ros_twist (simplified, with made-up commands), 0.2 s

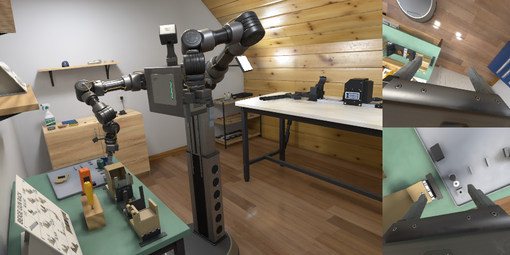R 444 -178 966, 21 -4 -98, -38 -92 -4, 98. L 354 513 1282, 0 0 -100, 0 100 0, 110. Base. Camera 995 1217 1527, -62 -73 -27, -74 67 -9

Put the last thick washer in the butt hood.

right_twist: {linear: {x: -0.022, y: -0.077, z: -0.150}, angular: {x: -0.14, y: -0.06, z: 0.58}}
right_gripper: {position: 0.098}
left_twist: {linear: {x: 0.000, y: 0.000, z: 0.000}, angular: {x: 0.00, y: 0.00, z: 0.00}}
left_gripper: {position: 0.110}
cmd_vel: {linear: {x: 0.000, y: 0.000}, angular: {z: 0.00}}
